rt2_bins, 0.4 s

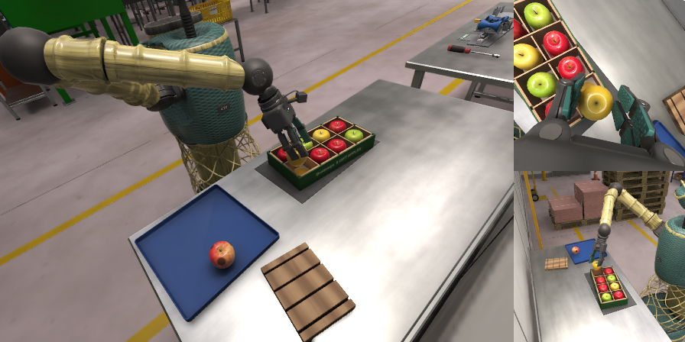R 708 -4 140, 34 29 -90, 66 -75 1, 57. Camera 1171 -386 599, -67 33 -67, 55 82 -14

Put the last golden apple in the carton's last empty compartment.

0 125 142 116 127 128 134 130
